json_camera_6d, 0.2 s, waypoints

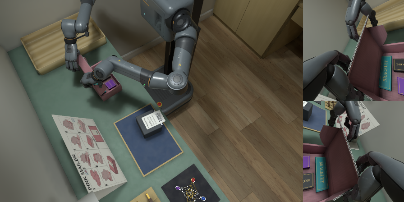R -428 -215 1342, 1 42 91, -12 90 -42, 56, tips 16 10 124, 27 82 125, 6 82 125, -16 82 121. L -322 -90 1278, 2 45 89, 98 15 -10, 58, tips 16 -9 124, 27 -84 125, 6 -83 125, -13 -40 66. Base. Camera 2063, -1 -45 -90
{"right": {"position": [-0.428, -0.215, 1.342], "rotation": [0.992, 0.105, -0.063, -0.122, 0.900, -0.418], "gripper": 0.056, "thumb": [0.016, 0.010, 0.124], "index": [0.027, 0.082, 0.125], "middle": [0.006, 0.082, 0.125], "ring": [-0.016, 0.082, 0.121]}, "left": {"position": [-0.322, -0.090, 1.278], "rotation": [0.179, -0.879, 0.441, 0.984, 0.151, -0.097], "gripper": 0.058, "thumb": [0.016, -0.009, 0.124], "index": [0.027, -0.084, 0.125], "middle": [0.006, -0.083, 0.125], "ring": [-0.013, -0.040, 0.066]}, "base": [0.000, 0.000, 0.000]}

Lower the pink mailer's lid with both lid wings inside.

{"right": {"position": [-0.407, -0.217, 1.349], "rotation": [0.998, 0.050, -0.038, -0.062, 0.891, -0.449], "gripper": 0.054, "thumb": [0.017, 0.011, 0.124], "index": [0.027, 0.082, 0.125], "middle": [0.006, 0.083, 0.125], "ring": [-0.016, 0.083, 0.121]}, "left": {"position": [-0.314, -0.104, 1.290], "rotation": [0.239, -0.869, 0.434, 0.971, 0.221, -0.091], "gripper": 0.045, "thumb": [0.017, -0.020, 0.124], "index": [0.027, -0.079, 0.125], "middle": [0.006, -0.078, 0.124], "ring": [-0.013, -0.040, 0.063]}, "base": [0.000, 0.000, 0.000]}
